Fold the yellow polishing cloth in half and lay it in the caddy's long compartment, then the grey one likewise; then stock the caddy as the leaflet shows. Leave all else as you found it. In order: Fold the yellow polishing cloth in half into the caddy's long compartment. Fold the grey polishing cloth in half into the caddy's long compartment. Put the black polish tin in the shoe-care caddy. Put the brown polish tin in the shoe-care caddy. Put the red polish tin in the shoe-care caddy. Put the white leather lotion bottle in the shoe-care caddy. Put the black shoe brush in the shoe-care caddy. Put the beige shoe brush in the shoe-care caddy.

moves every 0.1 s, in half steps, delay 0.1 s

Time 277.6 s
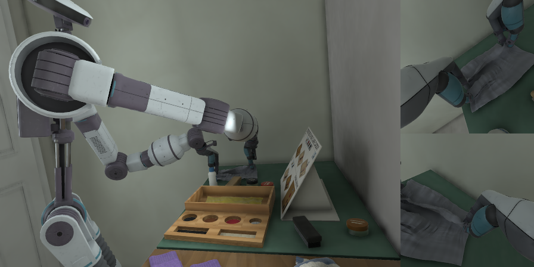C508 R557609611502600499527500596000t520547653i526565655m509556579e507522487 L506613612505600498461500408002t522459653i524428655m508446593e379581596

L500516500t499496500i500505500
Lt500496500i501506500
Lt500496500i501506499
Lt500496500i501507498
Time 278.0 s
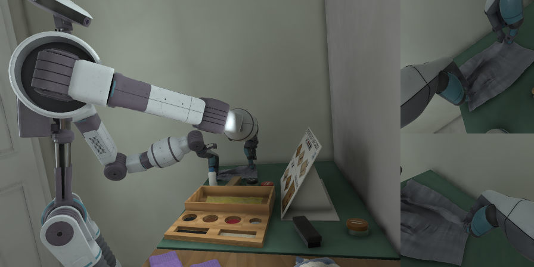C508 R557609611502600499527500596000t520547653i526565655m509556579e507521487 L506614612505600498461500408000t521456653i525432656m508446593e379581595

L500504498t500496500
Lt500497500
L500506498t500496499m500500499
L500508500t501491497i502509497m500500496
L500510500t501488496i502513496
Lm500500496
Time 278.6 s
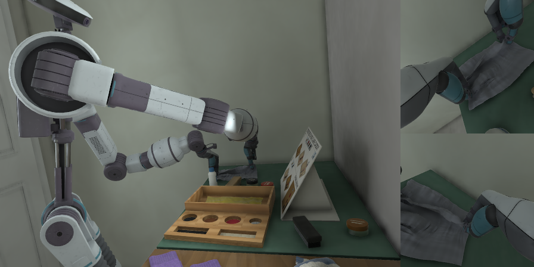C508 R557609611502600499527500596000t520547653i526565655m509556579e507522487 L506614612505600498461500408000t521454653i525435655m508446592e379581595

L500512500m500500496
Lt501486496i502513496m500500496
Lt501485496m500500496
L500512498m500500496
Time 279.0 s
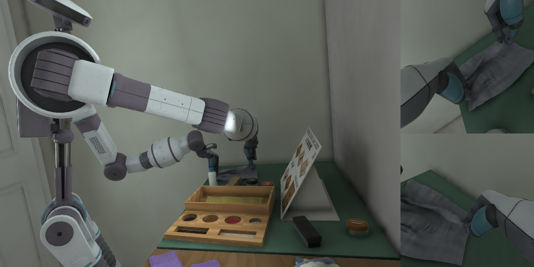C508 R557609611502600499527500596000t520547653i526565655m509556579e507522487 L506614612505600498460500408000t521455654i525436655m508445586e379581595

Lm500500496
Lm500500496
Lm500500496
L497512494m500499497
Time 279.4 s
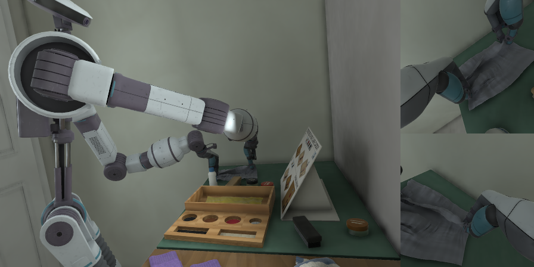C508 R557609611502600499527500596000t520547653i526565655m509556579e507522487 L506614612505600498460500408000t521454654i525435655m508445581e379581595

L494510487
L493510477
L491512473
L490512471
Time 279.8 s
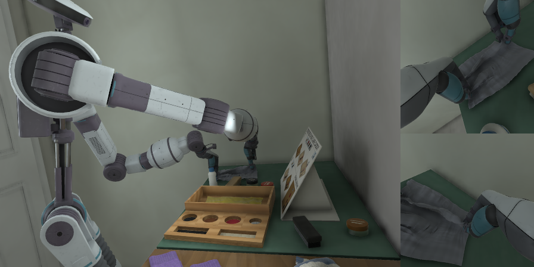C508 R557609612502600499527501596000t520547653i526565655m509556579e507522487 L505614609505600498461500408000t521452653i525434655m508444579e378582594

L488512471
L491512473
L491512477
L494512483
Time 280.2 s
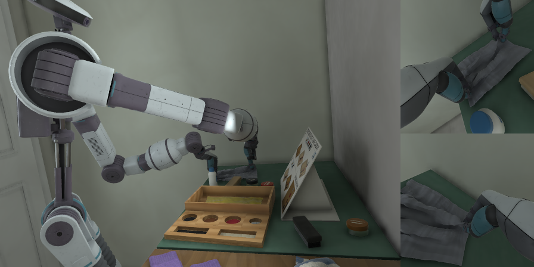C508 R557609611502600499527501596000t520547653i526565655m509556579e507522487 L504614605506600499461501408000t520450653i525433656m508444579e377583592

hold
hold
hold
L497502494
L497492494
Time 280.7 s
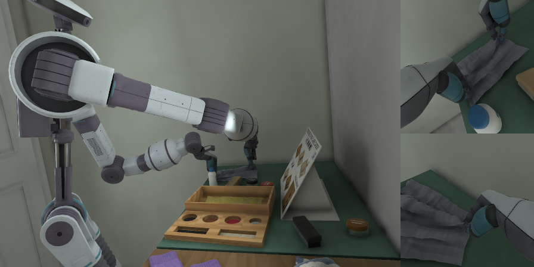C508 R557609611502600499527500596000t520547653i526565655m509556579e507522487 L503614604506600499461501408000t520450653i525433656m508444579e377583591

L500472498
L502456504498498500500
L508460519500494500500
L512474533500490502500
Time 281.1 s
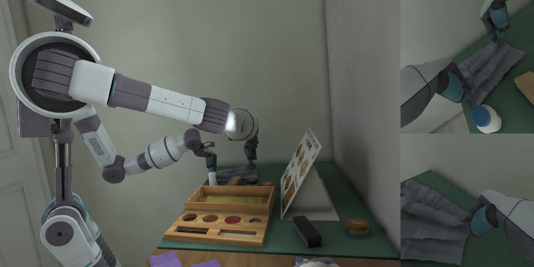C508 R558608611502600499527500596000t520547653i526565655m509556579e508521487 L504608604505600498461500408000t520451653i525436655m508444579e379583592

L514486531500490502500
L511496521
L505498509500496500500e505496507
hold
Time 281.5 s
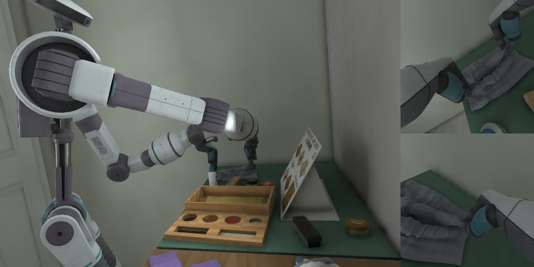C508 R557609612502600499527500596000t520547653i526565655m509556579e507521487 L506605609505600498467500406000t520451653i525436655m508444579e383582593

hold
hold
hold
hold
L495510493500504500500
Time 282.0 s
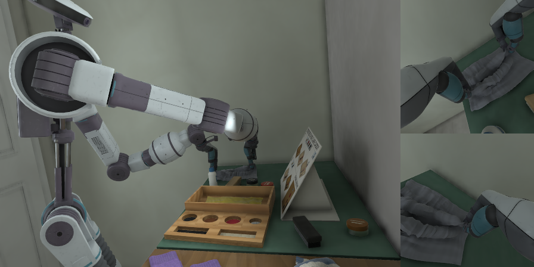C508 R557609611502600499527500596000t520547653i526565655m509556579e507521487 L506605609505600498468500405000t520451653i525436655m508444579e383581594

L490518485500506500500
L487524479500508500500
L487524475500508500500
L489528477500506500500
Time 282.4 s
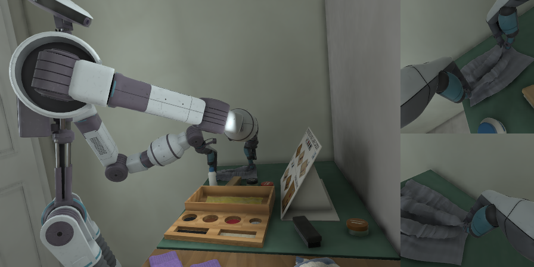C508 R557609612502600499527500596000t520547653i526565655m509556579e507521487 L504608606505600498463500407000t520451653i525436655m508444579e379583593

L492528481500504500500
L494524487
L497518490
L497514494498500500500
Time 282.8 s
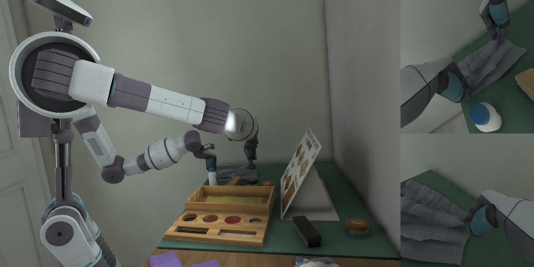C508 R557609611502600499527500596000t520547653i526565655m509556579e507521487 L503613602505600499461501408000t520451653i525436655m508444579e377584591

hold
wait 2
L500500500
hold
hold
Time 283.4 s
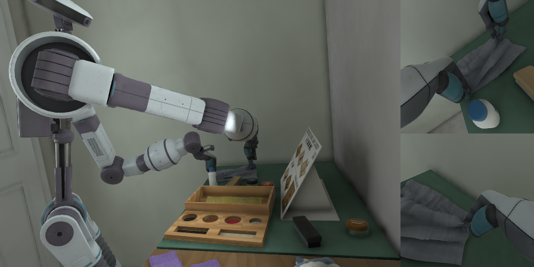C508 R557609611502600499527500596000t520547653i526565655m509556579e507522487 L502614602505600498461500408000t519451653i525437655m508444579e376584591

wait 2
Lt503492497i501508497m500500502
Lt503501499i500497500m500500507
Lt502508500i498488501m500503511
Lt502509500i498485501m500502510
Lt501507501i498485501m500500507
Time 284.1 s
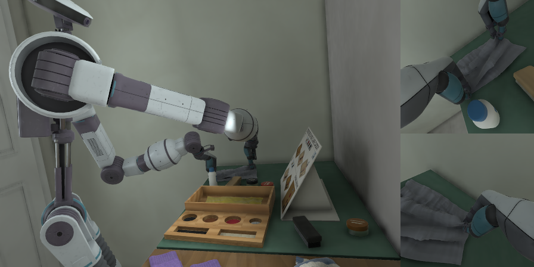C508 R557609611502600499527500596000t520547653i526565655m509556579e507521487 L502614602505600498461500408000t521455653i525432655m508446587e376584591

Li498489500m500500503
Li499492500m500499502
hold
hold
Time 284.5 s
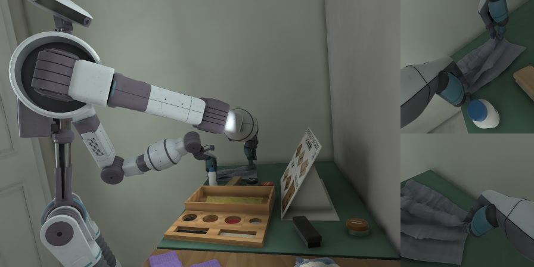C508 R557609611502600499527500596000t520547653i526565655m509556579e507522487 L502614602505600498461500408006t521460653i523421654m508446592e376584591

hold
L500492502i500499501
L500480502i500500501
L502462504i500502500
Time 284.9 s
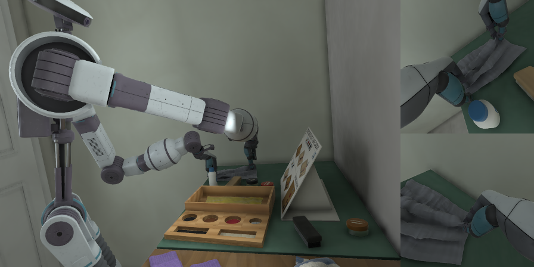C508 R557609611502600499527500596000t520547653i526565655m509556579e507522487 L502612602505600498461500408008t521460653i523419655m508446593e377584591

L503454512500498500500i500504500
L512464529500494500500i500504500
L520484546500490500500
L523494556500490502500
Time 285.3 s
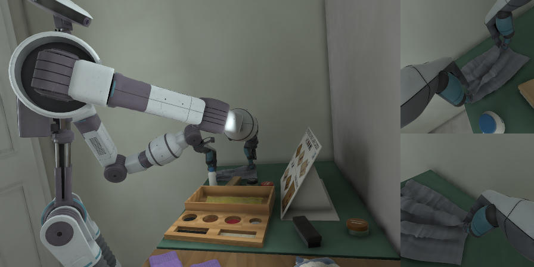C508 R557609611502600499527500596000t520547653i526565655m509556579e507521487 L505605608505600498465500406006t521460653i523423655m508446593e381582593

L523496556500490502500e526486519
L517494542500492500500
L510496529502494498500
L504500514
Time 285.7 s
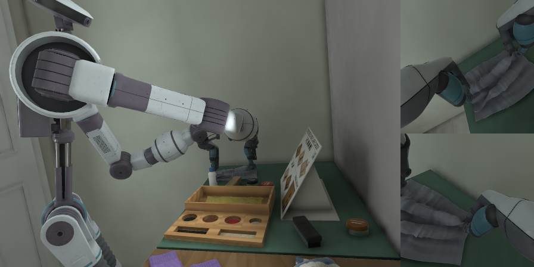C508 R557609612502600499527501596000t520547653i526565655m509556579e507521487 L508604617505600498470500404005t521460653i523423655m508446593e386580595

hold
L500500500500500500500
hold
Lt500501500i500499500
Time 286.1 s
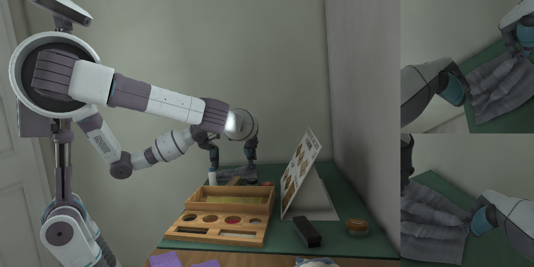C508 R557609611502600499527500596000t520547653i526565655m509556579e507521487 L509604618505600498471500404005t521460653i523423655m508446593e386580595

L502510502500498500500t500504500i499496500
L504522502500496500500t500507500i499493500
L507538505500492500500
L509546507500490500500t500504500
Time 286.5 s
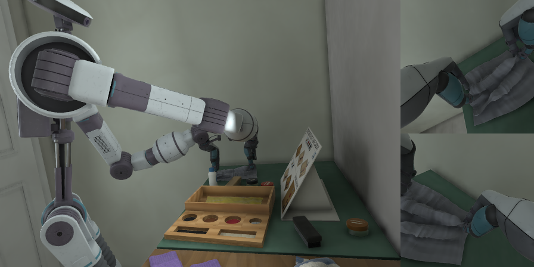C508 R557609611502600499527500596000t520547653i526565655m509556579e507521487 L509609619505600498474500403014t521466653i523418655m508446593e387581594

L507540505
L502526502
L500514500
hold
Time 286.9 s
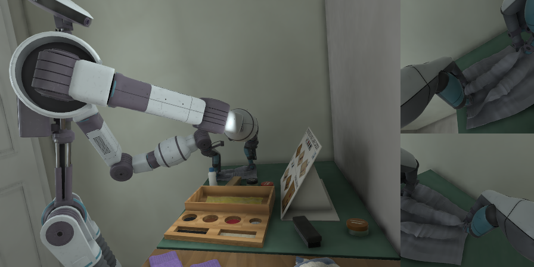C508 R557609611502600499527500596000t520547653i526565655m509556579e507521487 L510614619505600499476500403016t521467653i523417655m508446593e387582592

hold
hold
Li500499499
Lt501501500
hold
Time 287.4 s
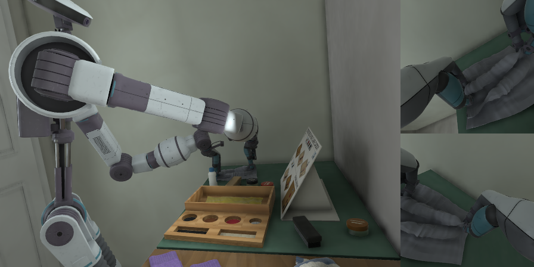C508 R557609611502600499527500596000t520547653i526565655m509556579e507522487 L510614619506600499476500403016t521467653i523417655m508446593e387582592

hold
Lt501501500
hold
Lt501500500i500499501
Lt501495499i500502500m500500498
Lt501493499i501505499m500501496
hold
